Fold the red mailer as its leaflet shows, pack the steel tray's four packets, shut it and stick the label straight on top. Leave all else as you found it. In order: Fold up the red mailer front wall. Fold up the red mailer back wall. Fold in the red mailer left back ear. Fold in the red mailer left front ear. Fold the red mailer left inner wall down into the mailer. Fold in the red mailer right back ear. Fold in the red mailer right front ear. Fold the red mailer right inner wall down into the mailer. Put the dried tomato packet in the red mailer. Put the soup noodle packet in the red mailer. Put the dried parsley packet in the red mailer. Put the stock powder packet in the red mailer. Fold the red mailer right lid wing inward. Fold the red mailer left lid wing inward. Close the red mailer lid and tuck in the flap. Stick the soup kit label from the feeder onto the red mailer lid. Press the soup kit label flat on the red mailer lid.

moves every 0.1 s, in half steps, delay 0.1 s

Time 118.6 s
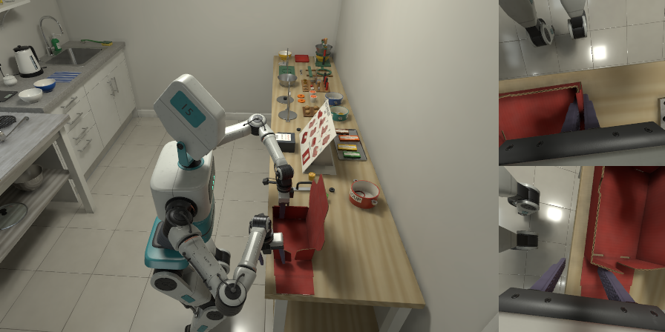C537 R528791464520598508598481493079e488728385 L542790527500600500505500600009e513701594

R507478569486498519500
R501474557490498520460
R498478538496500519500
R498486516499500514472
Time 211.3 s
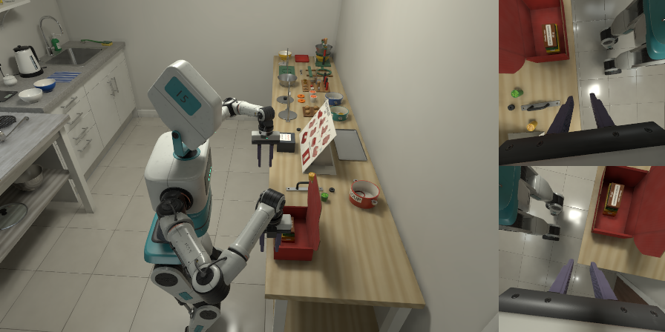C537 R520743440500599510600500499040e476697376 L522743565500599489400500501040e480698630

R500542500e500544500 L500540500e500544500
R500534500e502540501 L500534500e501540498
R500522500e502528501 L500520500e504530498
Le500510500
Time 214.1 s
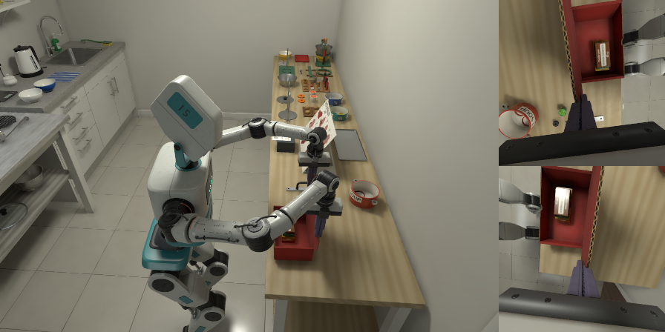C537 R567746460500600499599500483002e509695417 L571746531500600500400500493002e514695577

R477500508503582500500 L477500494500418500500
R479500512502584501500 L477500491500416500500
R482500514502586501500 L479500488499414502500
R483500517501588498500 L480500483498414499500
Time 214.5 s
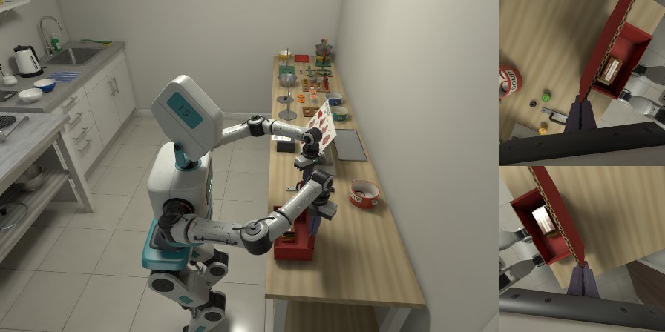C537 R563746462500600499576500435002e508695414 L567746530501600500418501442002e513695580

R476504520504586488500 L474504481495414489500
R469508522506586475500 L468508479492414477500
R471512523509586470500e476490458 L469512478488414472500
R481512523512580469500 L478514479485420472500e484490536
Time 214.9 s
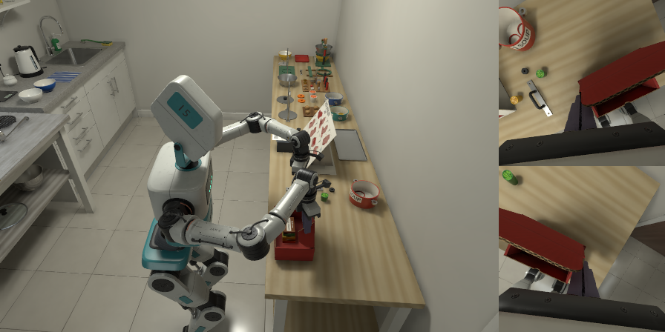C537 R558747466513599499520496402002e505694409 L561747526513599499470504405002e511694587

R489514515509550470500 L488516486488450472500
R494516505504518471500 L494516495494482471500
R497518500499502470500 L497518500497496470500
R500518500498500469500 L500520500498500472500
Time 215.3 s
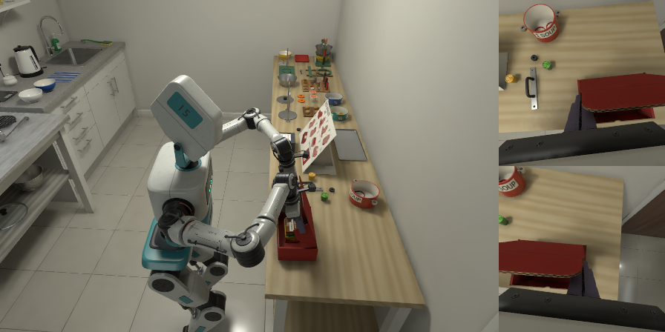C537 R555750469535594498490502401002e501693402 L558750524535594499500499400002e508693594

R501520498499500470500 L502522501498500472500
R506520499499500470500 L504522501499500470500
R506522499498502469500 L507524500499500470500
R508524499499502470500 L510526500498500472500
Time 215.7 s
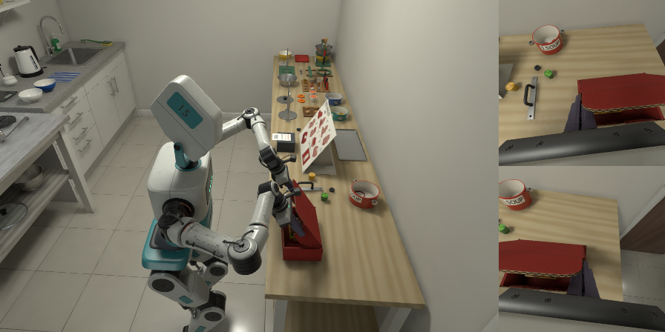C537 R556755469556583497491503400002e499696398 L559755524556583498499498400002e506695599

R513524499498500472500 L512526501498500472500
R516526499497500470500 L514528501499498470500
R516526499498500469500 L517528500498498469500
R518526498499500470500e508530506 L517530500498500469500
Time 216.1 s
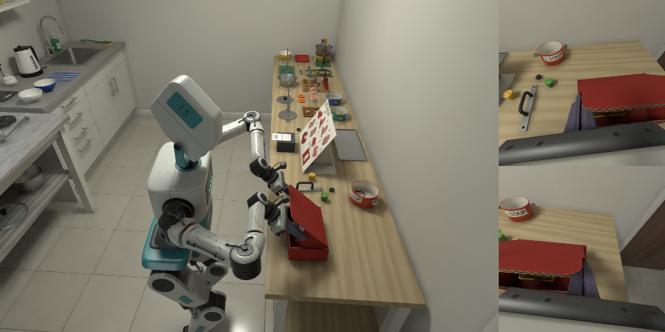C537 R559761469575566496492504400002e500703398 L562761524575565496499496400002e508702600

R521526498499502470500e512530511 L522530501499500470500e510534490
R521526498500502473500 L523528499500500473500e510532490
R514516501500500483500 L514518501499500484500e505524494
Le501508498
